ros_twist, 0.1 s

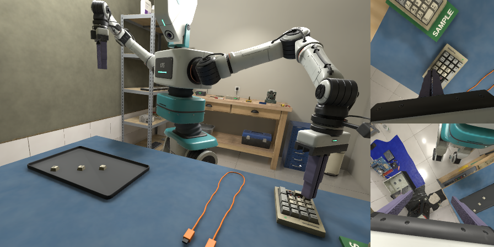R 395 -180 325, 0 0 -100, 0 100 0, 128. L 17 679 44, 0 0 -100, 99 -14 0, 3. Camera 536 881 316, -51 -83 -25, -86 51 8

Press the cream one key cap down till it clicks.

right_twist: {linear: {x: 0.000, y: 0.000, z: 0.000}, angular: {x: 0.00, y: 0.00, z: 0.00}}
right_gripper: {position: 0.128}
left_twist: {linear: {x: 0.000, y: 0.000, z: -0.030}, angular: {x: 0.00, y: 0.00, z: 0.00}}
left_gripper: {position: 0.007}
